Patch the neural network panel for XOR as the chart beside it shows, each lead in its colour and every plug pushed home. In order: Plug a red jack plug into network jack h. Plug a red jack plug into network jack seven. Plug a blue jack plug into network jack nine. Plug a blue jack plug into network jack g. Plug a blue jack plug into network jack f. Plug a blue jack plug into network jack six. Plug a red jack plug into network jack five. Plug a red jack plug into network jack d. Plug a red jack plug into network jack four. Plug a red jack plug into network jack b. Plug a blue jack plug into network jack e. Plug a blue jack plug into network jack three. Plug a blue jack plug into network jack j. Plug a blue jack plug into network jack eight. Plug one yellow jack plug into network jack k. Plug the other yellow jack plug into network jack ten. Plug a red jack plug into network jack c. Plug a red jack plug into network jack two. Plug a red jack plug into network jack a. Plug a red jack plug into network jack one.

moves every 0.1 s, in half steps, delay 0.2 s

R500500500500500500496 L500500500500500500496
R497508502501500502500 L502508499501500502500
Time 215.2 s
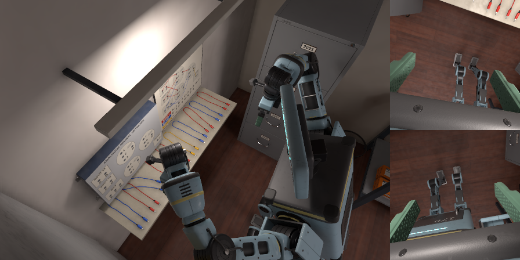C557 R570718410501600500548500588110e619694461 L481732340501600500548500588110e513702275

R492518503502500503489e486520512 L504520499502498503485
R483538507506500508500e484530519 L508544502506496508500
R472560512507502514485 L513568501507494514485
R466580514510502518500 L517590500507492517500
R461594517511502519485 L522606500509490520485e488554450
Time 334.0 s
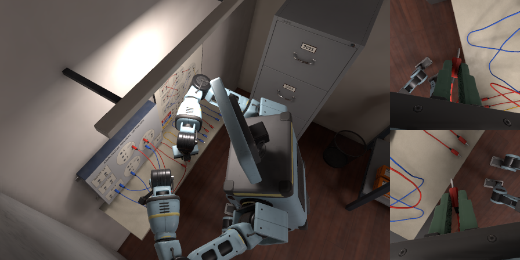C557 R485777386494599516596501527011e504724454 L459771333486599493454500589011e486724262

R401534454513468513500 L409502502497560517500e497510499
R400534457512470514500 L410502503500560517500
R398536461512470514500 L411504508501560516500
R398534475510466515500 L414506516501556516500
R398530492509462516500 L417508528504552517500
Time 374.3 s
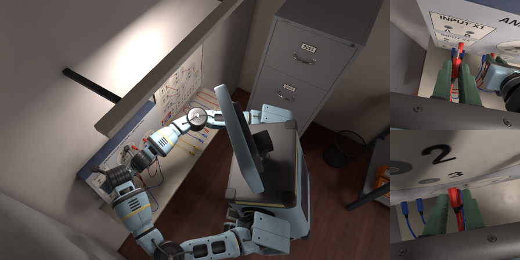C557 R417799382457588522553505584022e500739419 L411755348461589526554499584011e476727274

R522468493 L499500503
R535460491502500499500 L497500509
R550464495 L495500521
R559470498503500501500 L495500528
R548480503503502501500 L495500525
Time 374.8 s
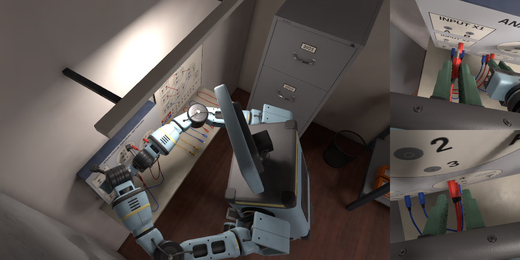C557 R422792381457588523553504584022e501735421 L411755349461589526554499584011e476727275

R533490502 L495500518
R517496500502500499500
L499502503
hold
hold
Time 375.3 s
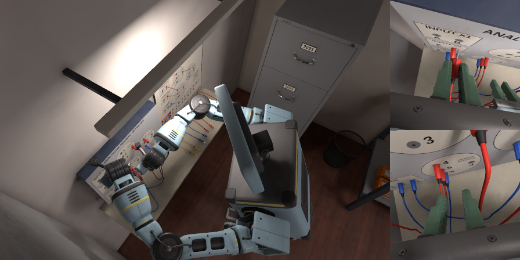C557 R432788381457587524554503584022e503729428 L410755354461589526554499584011e475726280

hold
hold
hold
hold
L493510505
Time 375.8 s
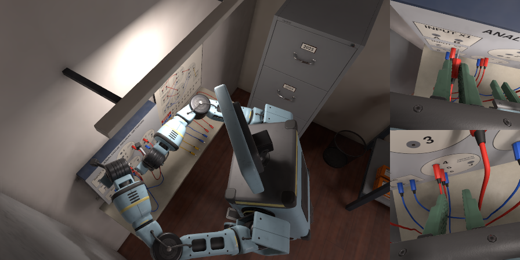C557 R433788381457587525554503584022e503729428 L410755355461589526554499584011e475726280

L488520508
L485532510
L485536510
L490534507
L493524505
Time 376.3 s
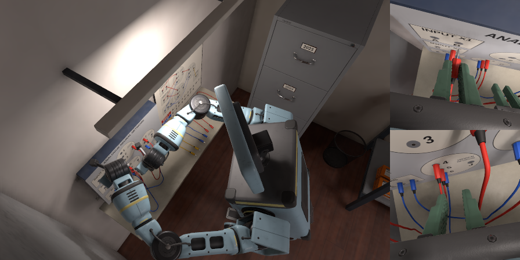C557 R433788381457587525554503584022e503729428 L408759356461589526554499584011e474728282

L493512505
L490504507
L490502507
L492500506
hold
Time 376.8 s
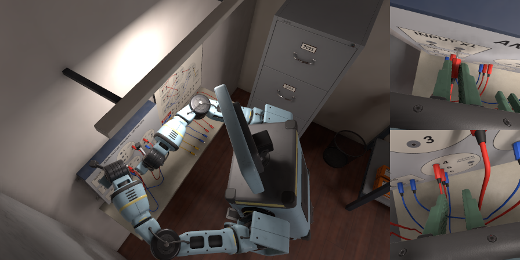C557 R433788381457587525554503584022e503729428 L405764358461589526554499584011e473731284

hold
hold
L490502507
L485502510
L480502514
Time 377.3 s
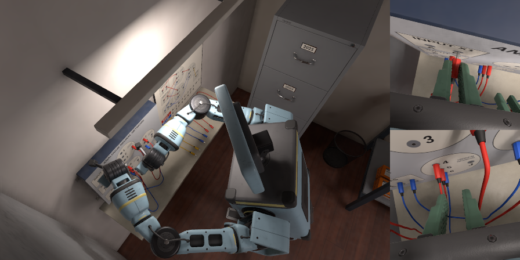C557 R433787381457587525554503584022e503729428 L405764358461589526554499584011e473731285

L477502513
L477502513
hold
L491502504
L498502501
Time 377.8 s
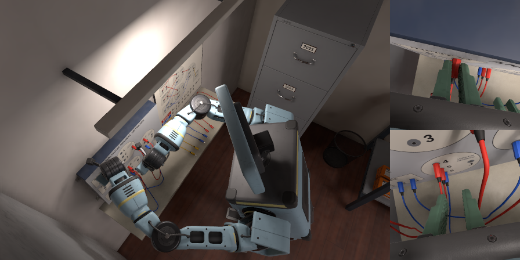C557 R433787380457587525554503584022e503729428 L402764359463589525554499584011e473731290

L500502500
hold
hold
hold
hold
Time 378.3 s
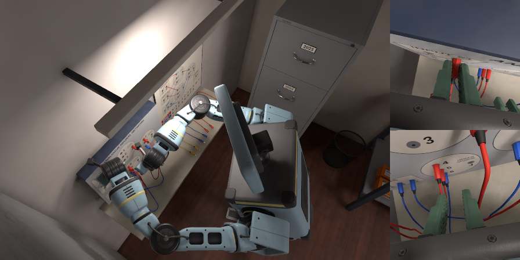C557 R433788381457587525554503584022e503729428 L402764359461589526554499584011e473731288

L500502500500500500511
hold
hold
hold
L500498500
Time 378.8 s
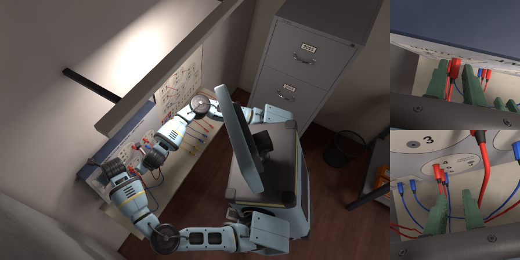C557 R433788381457587525554503584022e503729428 L402764360461589526554499584022e473731288

L502492499
R502500499 L507486495
R508500497500502500500 L515476490500498500500
R516498491499504498500 L522468483501494497500
R536494482498506497500 L534466472499488496500
R556492472499510496500 L546470464495484493500
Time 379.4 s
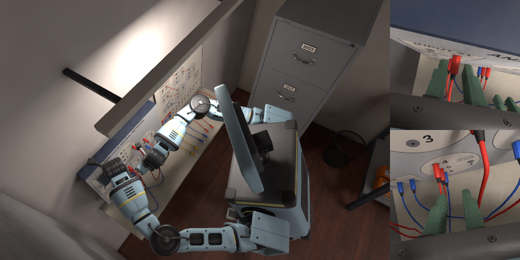C557 R433788381457587525554503584022e503729428 L404762358461589525554499584022e474730286

R576492462498516494500 L554478455494478492500
R592490457495518493500 L560484449495472489500
R597488458494520492500 L563492447495470486500e515480455
R595490462493522490500 L565496450495468486500e514482461
R586494480493526490500 L565512458495460486500e511488470
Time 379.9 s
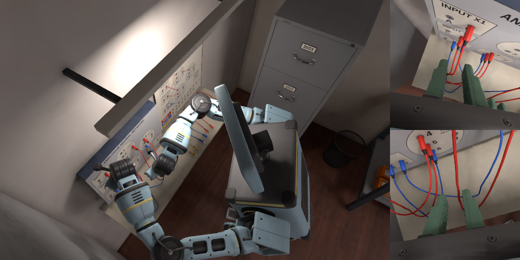C557 R450785373464589527563502578022e503725427 L416754348463592516538499592022e476724276

R575500507490532490500 L567532466497452485500
R559504540487540487500 L570552479499440484500
R546508563484544487500 L571568490500432483500
R538512580482546488500 L573580496503428483500
R534512586480548489500 L572582499504426485500
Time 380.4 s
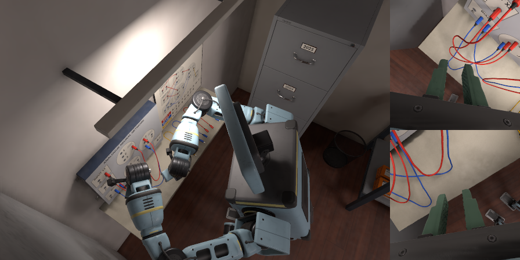C557 R471784371479594527581502558022e504724430 L435760338472596500498499600022e479723268

R534512581480550492500 L571582497507424485500e495526496
R531512573481552494500 L566574501508424487500e497522495
R526510560485556496500 L556558503506424491500
R519510542489560498500e526506548 L544542508505424494500
R514508524494564499500e516500528 L534528511505424497500
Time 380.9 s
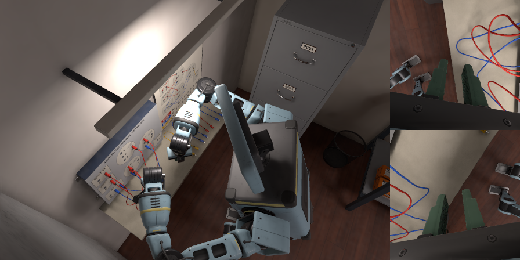C557 R480787393497599515599501516022e512729456 L454781337488599491435499576022e478730267

R511508512497568499500e508498512 L526516514503424498500
R509510506498572501500 L526510521502424499500
R510512508498572501500 L531512527503424501500
R517518510497572499500 L542516537503424501500
R522522511498572501500 L553518546503422501500e492498537
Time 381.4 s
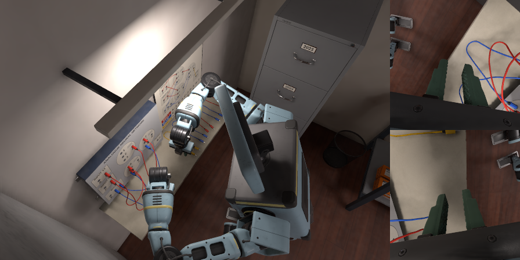C557 R484789399504600509589500455022e516729463 L463788341499599489401500514022e476732271

R526526514498572501500 L566522557503424501500e491498543
R527528515498572501500 L572526562504424502500e491500550
R527528515499564503500 L568526557503432501500
R522520511499552503500 L557518548503442501500
R517516508498538501500e513498515 L541514535503458501500
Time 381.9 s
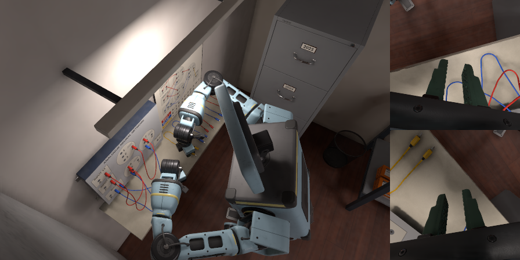C557 R490796403508600503542500409022e520732470 L478793354504600493416500446022e474732281

R511510505498524501500e511498509 L525510522501474502500
R504504502500512500500 L511504509
hold
L500502500502500499500
hold
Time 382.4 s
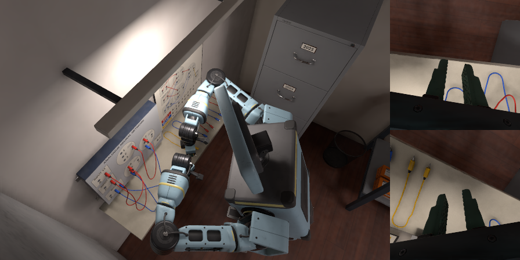C557 R494799405507600500511500401022e524733473 L488797362505600495438499421022e473733289

B500499499
B499496491
B498489477
B497481460
B495474447
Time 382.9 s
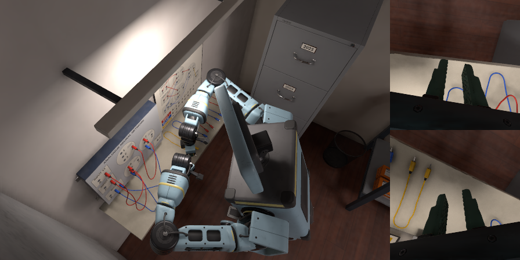C557 R495799406507600501510500401022e525733474 L488797364505600496437500422022e472734291

B494470439
B494469435
B494469435
B494472442
B495478453
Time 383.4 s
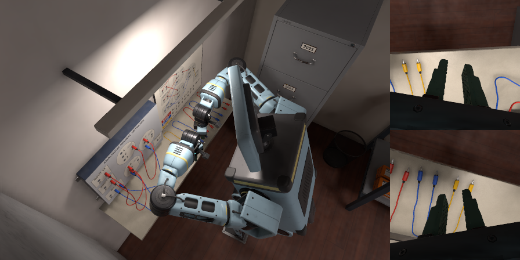C557 R513799435507600499491500400022e556733496 L499797395505600495423500436022e469734326

B497485468
B499492483
hold
hold
hold
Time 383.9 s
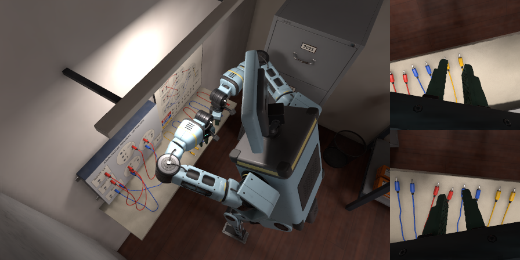C557 R532799455507600498476499403022e583733509 L512797418503600494414500448022e471734354

hold
hold
hold
hold
R499506506499502498500 L500508507496496498500
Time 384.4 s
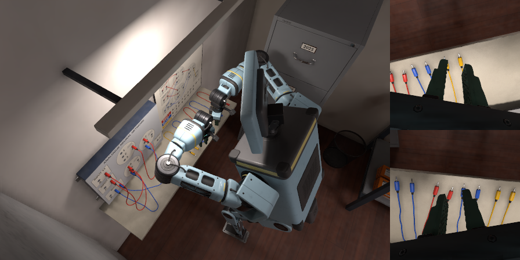C557 R532799454507600498476500403022e583733508 L511797417504600494415500448022e471734354

R500514514498504494503 L501518516492490496500
R501526526497510488500 L502536530490482492500
R499536537495514482506 L501550543485476489500
R501546548493516478500 L501566558479468483500
R501554555490520475503 L502574567478462479503
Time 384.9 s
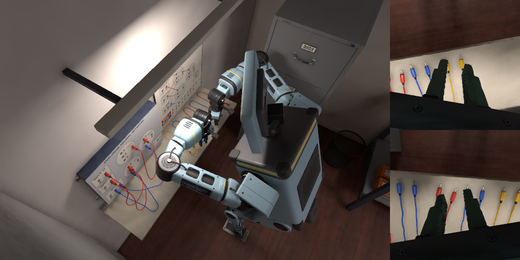C557 R532802457511599497472500404025e583735509 L511801421507599490419500442022e472737358

R501558558487522475500 L503580568479460476500
R500556556489520476500 L502578567481462476500
R501550550490518478500 L502570559484466477500
R499540542490514482500 L502558549489470481500
R499528530494510487500 L502540535493478486500
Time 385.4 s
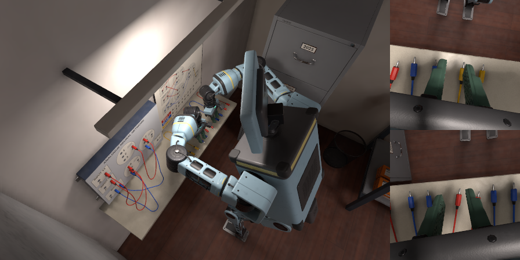C557 R532817471532593484456499410031e583745510 L512820438532592477442500419025e480754376

R500518517497506492503 L500524522496486491500
R500510507 L501512512
hold
hold
hold
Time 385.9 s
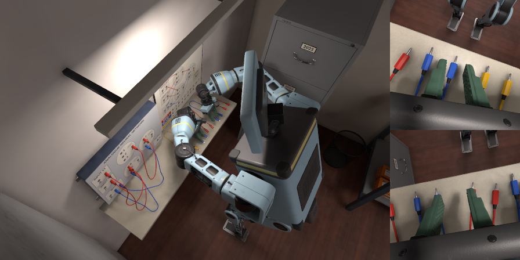C557 R532824478540588476448500414034e581751509 L512830446547585478457500410025e488764384

hold
hold
L500512500
L499524498500502500497
L499534498
L497536502
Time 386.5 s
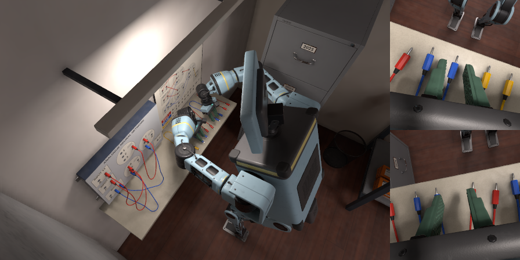C557 R532824478540589476448500414034e581751509 L512831446547586478457500410025e488764384

L497528502
L497514502
L496506501
hold
hold
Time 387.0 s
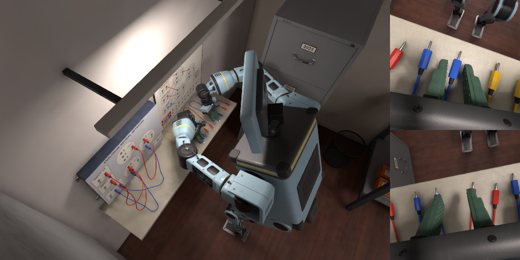C557 R532824478540589476448500414034e581751509 L511838446547585478456500410022e491768385

L498502501498500501478
hold
L499502498
hold
hold
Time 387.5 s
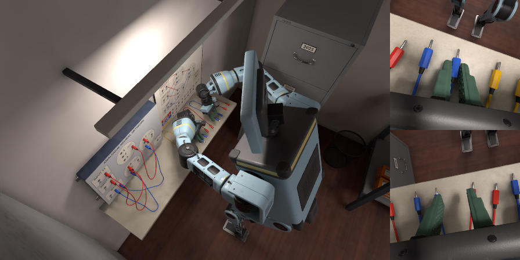C557 R532824478540589476448500414034e582751509 L511838447547585477456500410011e492768386

hold
L503494498
L505486494
R497500495 L507472488501502502500
R491502487 L504464481501504502500
R480506468500498500500 L494466463502508503500
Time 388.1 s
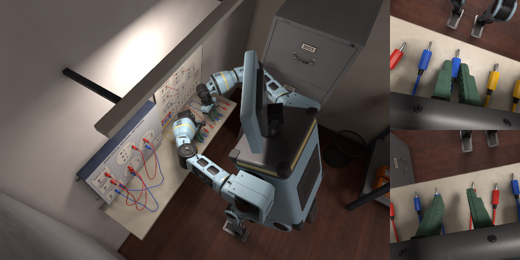C557 R532824478540589476448500414034e581751509 L512837446546586477456500410011e490767385

R472510452499496498500 L481474448503512505500
R463514438499496498500e446506467 L472482434506514508500
R459516433500496500500 L466486429506516508500
R460514435500496500500 L466490429506518508500
R465514442500496500500 L470490438506516508500
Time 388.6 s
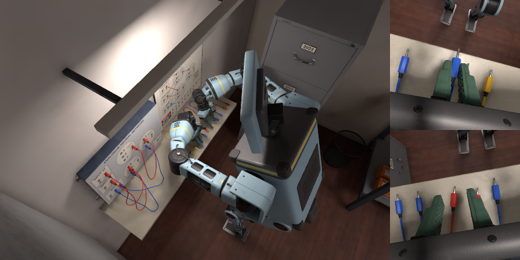C557 R526826469541588477450500413034e573752504 L509829435540589476449500414011e480761373

R472510456500496500500 L478492454503512508500
R484506472 L485496471501506504500e487484475
R494502487 L493498486e494490487
R498500497 L499500496500502500500e498496497
hold
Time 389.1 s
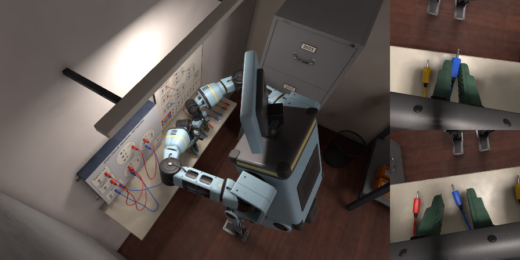C557 R518829455542588478453500412034e563755495 L502827420531592476439500421011e472756360

hold
L498498501
hold
hold
hold
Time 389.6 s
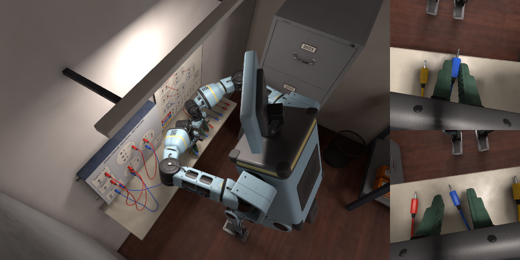C557 R517829455542588478453500412034e562755495 L502827420531592476438500421011e472755360

R501508502500494500495
R504518502500488500489
R505530504500486500500
R503538505500484500500
R502538503500488500500
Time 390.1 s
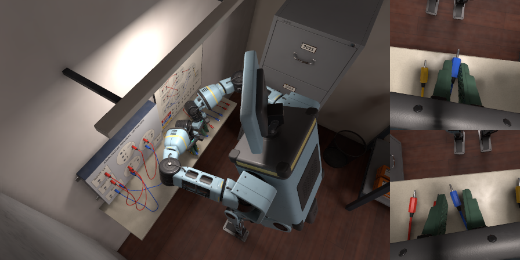C557 R518831455543588480458500409023e562756494 L502827420531592476438500421011e472755360

R498532501
R497520502
R498512501
hold
hold
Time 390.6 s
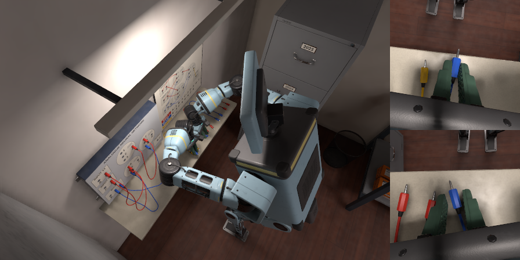C557 R518839456544588483465500406023e560761492 L502827420531592476438500421011e472755360

R500500500500500500477
hold
hold
hold
hold
hold
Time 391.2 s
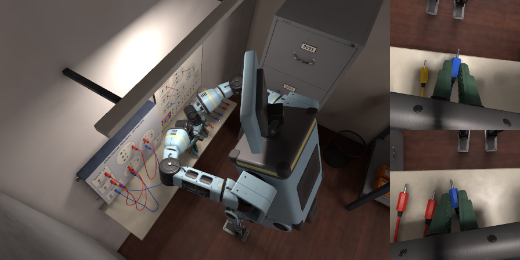C557 R518839456544588483465500407011e560761492 L502827420531592476438500421011e472755360

R502494499
R503484498
R508464494501498502500 L501492497501502502500
R510446490502498506500 L500480490502504503500
R510426483504496509500 L500462483506506505500
R513412477505496514500 L500446476508510509500
R513402469507494517500e521428520 L500430468511514512500
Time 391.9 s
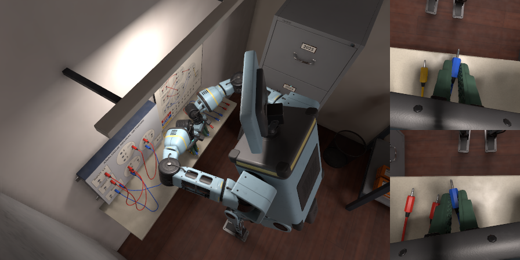C557 R519832455542589484465500406011e562756494 L502825419529593476437500422011e472754359

R512396468507494522500 L500422464512518514500
R511394466507492522500 L500416461512518514500
R511396466507492522500 L500416461512516511500
R511394466506492523500 L500416461513516513500
R511396466506494523500 L500418461513518513500
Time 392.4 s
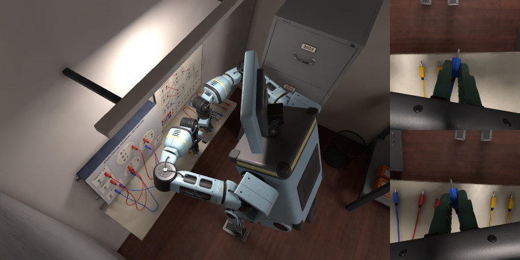C557 R522806447526596492471500404011e567738499 L502807411516597483427500431011e468741347

R511408470505494518500e516434491 L499426467512516511500e500456451
R509422474504494517500e512444489 L500436471510514508500e504464456
R505444482503496512500 L500456478508510504500e503476466
R502464489502498506500 L498472487505506504500e502486479
R501484494 L499488496e500492490
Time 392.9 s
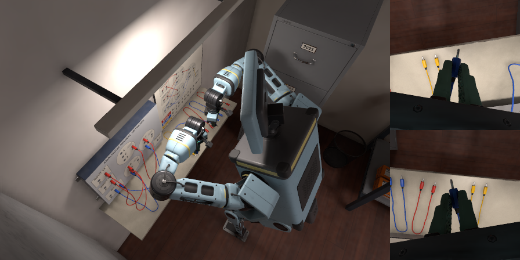C557 R525780439507600498477500403011e572721498 L502786401504600494418500443011e468729334

L500496500
hold
hold
R500500500501500502500
B500500502
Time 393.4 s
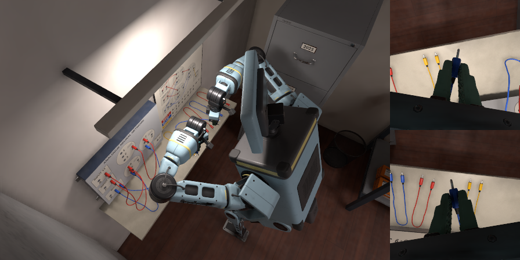C557 R525775437505600499477500403011e572718497 L501782399502600496417499445011e469727331

B502502510
B506504523
B510507538
B512509551
B514511561
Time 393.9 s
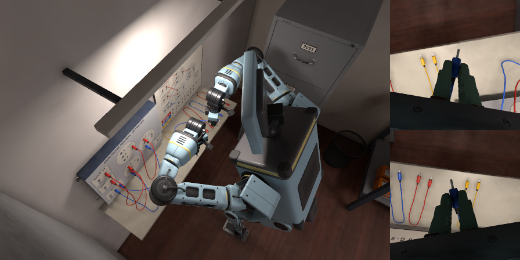C557 R522775435504600499480500402011e567718496 L500782396502600496418499442011e469727327

B516512567
B517512571
B517512573
B517512571
B515512565
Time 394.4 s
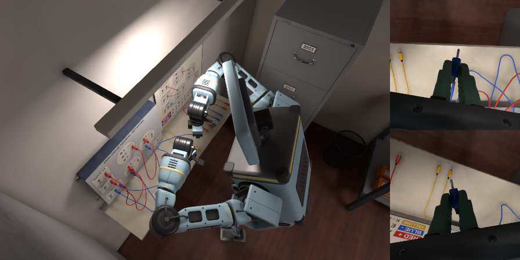C557 R500775415504600501503500400011e530718485 L487782372503600497434499425011e473727298

B513510557
B511508547
R501500502498500501500 B508506533
B504503518
hold
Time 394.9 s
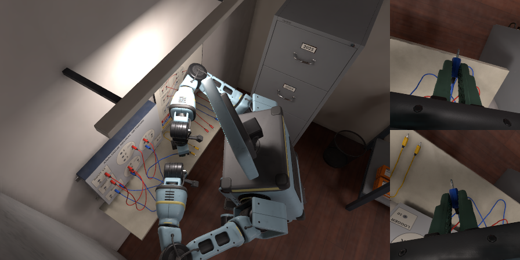C557 R483775390504600502526501403011e496718465 L480782345504600498453500412011e484727270

hold
hold
hold
R499500498
hold
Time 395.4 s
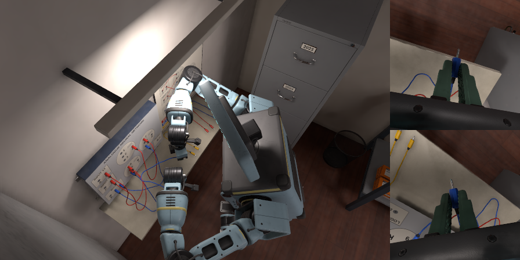C557 R482775387504600501529500404011e493718462 L480782342503600498455499410011e486727266

hold
hold
hold
hold
hold
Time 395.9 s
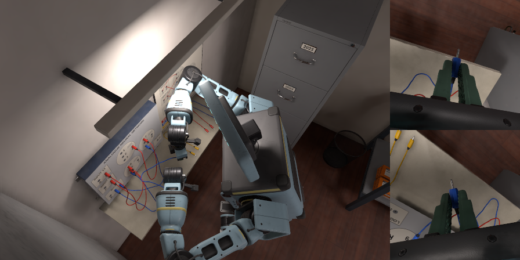C557 R482775387504600501529500404011e493718462 L480782342504600498455499410011e486727266

R496498501500494500500 L492498496500508500500
R488498501500484500500 L483498492500518500500
R478496503501472497500 L468496485499534498500
R468492503502460496500 L454492478498548497500
R459490504503448498500 L441490470498562497500
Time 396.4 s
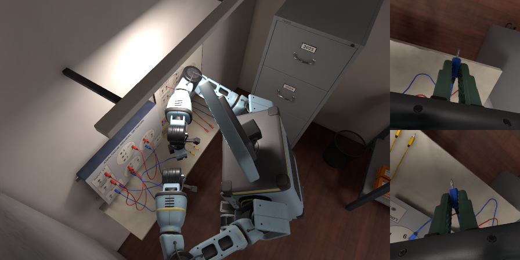C557 R481775387504600501534500406011e492719462 L479782341503600497450500413011e486727266

R453488506502440499500 L434490468497572499500
R456488506502438499500 L435490469497576499500e501504497
R460490506503438498500 L442490472497576499500
R467492505504436499500 L453492477496576501500
R475494503503436501500 L463494482497576499500
